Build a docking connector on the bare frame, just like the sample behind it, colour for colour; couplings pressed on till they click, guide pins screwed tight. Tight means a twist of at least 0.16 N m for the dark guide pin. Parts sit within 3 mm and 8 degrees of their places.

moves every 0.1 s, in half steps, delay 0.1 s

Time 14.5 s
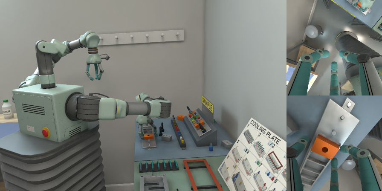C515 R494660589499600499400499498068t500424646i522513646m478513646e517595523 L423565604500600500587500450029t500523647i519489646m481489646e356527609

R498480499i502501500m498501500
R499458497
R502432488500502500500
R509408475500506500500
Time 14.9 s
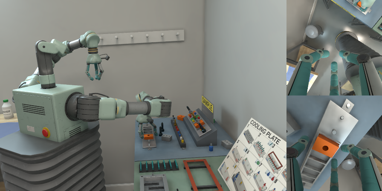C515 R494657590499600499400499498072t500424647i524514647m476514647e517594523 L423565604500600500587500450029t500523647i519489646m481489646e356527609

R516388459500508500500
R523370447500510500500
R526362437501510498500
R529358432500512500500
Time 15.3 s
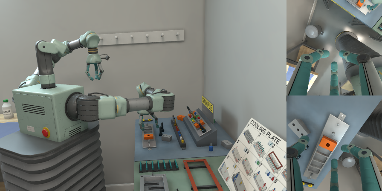C515 R497641584499600500400499502072t500424647i524514647m476514646e521585519 L423565604500600500587500450029t500523647i519489646m481489646e356527609

R529360432501512498500
R528366433500510500500
R523384442500508500500
R519408451
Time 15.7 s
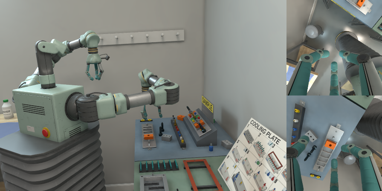C515 R502620574500600501400500508072t500424647i524514647m476514646e526572509 L423565604500600500587500450029t500523647i519489646m481489646e356527609

R511440467
hold
hold
hold
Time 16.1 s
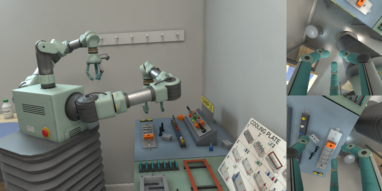C515 R504610569499600501400499509072t500424647i524514647m476514646e527565503 L423565604500600500587500450029t500523647i519489646m481489646e356527609

hold
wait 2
B501501496
B503503488
B505505477
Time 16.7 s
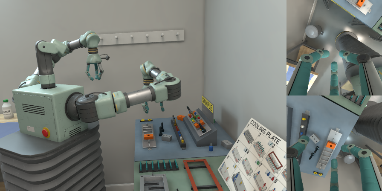C515 R504610568499600500400499510072t500424647i524514647m476514646e527565503 L424565604500600500587500450029t500523647i519489646m481489646e356527609

B508507468
B510509459
B513511450
B514513442
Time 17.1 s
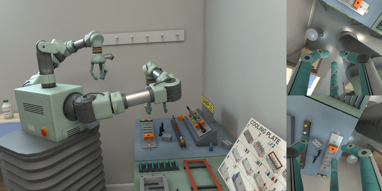C515 R509610562499600500402499518072t500424647i524514647m476514646e526565496 L431565604500600500582500443029t500523647i519489646m481489646e365527615

B516514435
B518515429
B520516423
B521518418
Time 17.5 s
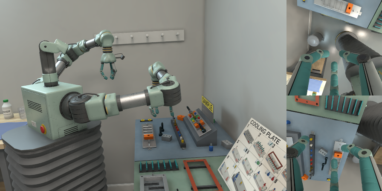C515 R517610549499600500406499535072t500424647i524514647m476514646e522565480 L448565603500600500571500430029t500523647i519489646m481489646e384527625

B521518414
B522519412
R496496500 B523519411
B523519410
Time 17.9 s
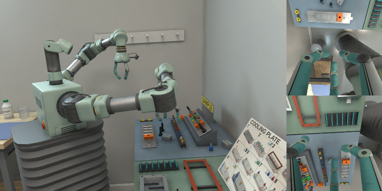C515 R524610528499600500417499555072t500424647i524514647m476514646e513565460 L469565598500600500553500415029t500523647i519489646m481489646e413527633

B522518411
B522518413
B521518416
B520517420
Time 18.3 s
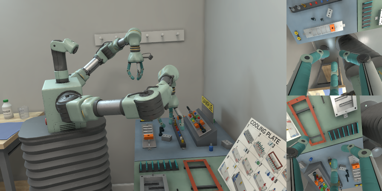C515 R526610506500600501433499574072t500424647i524514647m476514646e499565442 L490565586500600500531500405029t500523647i519489646m481489646e444527635

B519516425
B518515431
B516514437
B513512445
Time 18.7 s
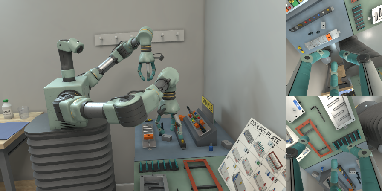C515 R523610486500600501450499587072t500424647i524514647m476514646e483565429 L505565572500600500510500400029t500523647i519489646m481489646e470527630

B511510453
B509508462
B507507471
B505505481
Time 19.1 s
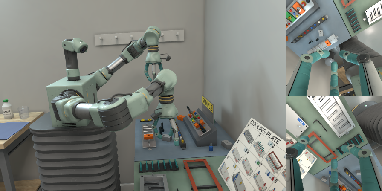C515 R519610474500600501462499593072t500424647i524514647m476514646e472565423 L513565562500600500496500400029t500523647i519489646m481489646e486527623

B502502491
B500501495
B499503490
B498506480
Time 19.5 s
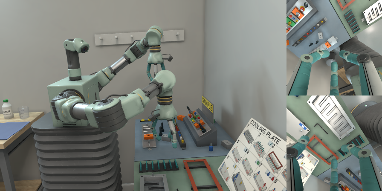C515 R518610471500600501466499594072t500424647i524514647m476514646e468565422 L515565559500600500493500400029t500523647i519489646m481489646e490527622

B497510470
B496513461
B496515452
B495517444
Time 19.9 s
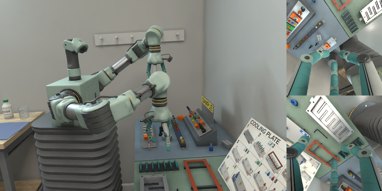C515 R511610466500600501473499596072t500424647i524514647m476514646e458565421 L515565554500600500485500401029t500523647i519489646m481489646e495527618

B494520436
B494523429
B493524424
B493526420
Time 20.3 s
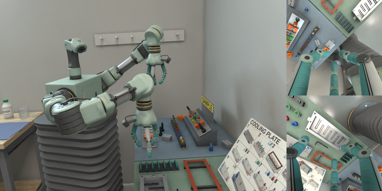C515 R495610456500600501489499599072t500424647i524514647m476514646e435565421 L513565542500600500468500405029t500523647i519489646m481489646e505527609

B493527416
L498498503 B493528412
B493528410
B493529410
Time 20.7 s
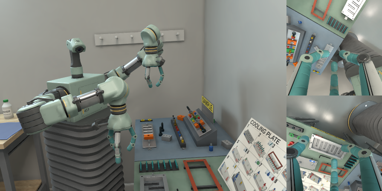C515 R470610449500600501512499599072t500424647i524514647m476514646e404565428 L508565528500600500448500415029t500523647i519489646m481489646e515527595

B493529411
B493528412
B493527414
B493526418
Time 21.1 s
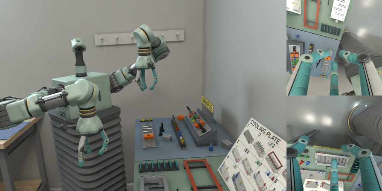C515 R443610446500600501536499593072t500424647i524514647m476514646e374565443 L499565514500600500428500430029t500523647i519489646m481489646e522527578

B494524423
B494522429
B495520436
B495518443
